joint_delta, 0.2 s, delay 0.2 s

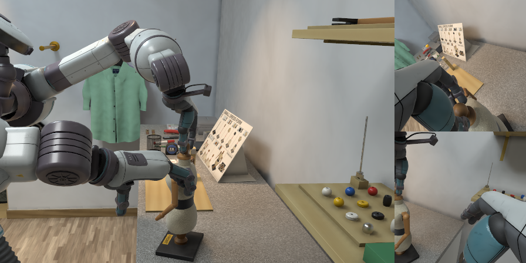R joints -16 98 39 98 140 -44 -23, 680 -447 323, 9 52 -85, 88 35 31, 119, tips 21 -14 152, 30 130 154, 6 130 155. L joints 141 -2 -112 74 106 -111 146, 714 -113 341, -1 0 -100, -14 -99 0, 24, tips 22 -36 153, 33 -81 155, 8 -80 154. Torso joints 494. Base. Camera 804 -1164 660, -5 97 -25, 100 7 5

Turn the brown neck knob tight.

R501501500500499500502500t500500500i500500500m500500500 L525612529698307708154485t501490498i499505498m500504499
